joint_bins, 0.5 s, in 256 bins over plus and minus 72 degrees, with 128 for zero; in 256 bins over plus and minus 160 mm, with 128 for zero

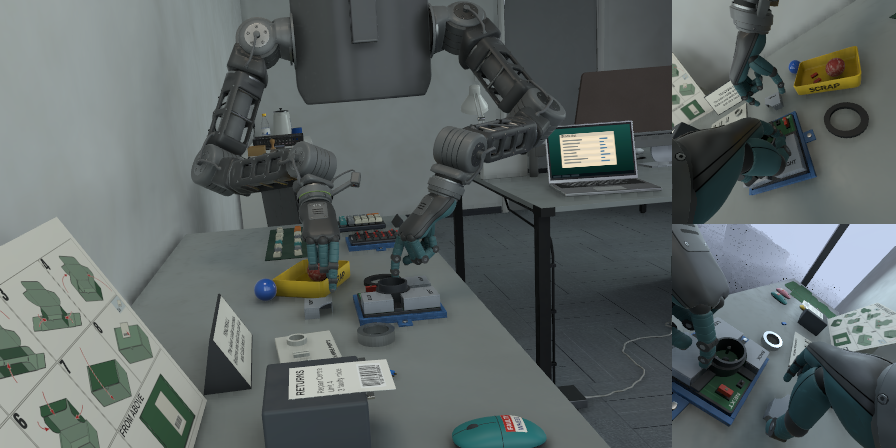R joints 18 24 -38 100 6 -70 42, 547 -139 61, 1 0 -100, 100 0 1, 39, tips 15 10 125, 15 84 126, 6 43 74, -10 41 66. L joints 44 21 -59 78 61 -67 -34, 534 40 57, -5 19 -98, -24 95 19, 0, tips 32 -78 95, 29 -109 122, 5 -40 64, -10 -38 59. Torso joints 434. Base. Camera 1637 -175 391, -98 5 -21, 6 99 -8

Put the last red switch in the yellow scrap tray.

129 117 122 128 118 120 133 103 128 128 128 128 128 128 128 128 128 128 128 128 128 128 128 128 128 128 128 0 128 128 128 128 127 127 128 128 128 128 128 128 128 128 128 128
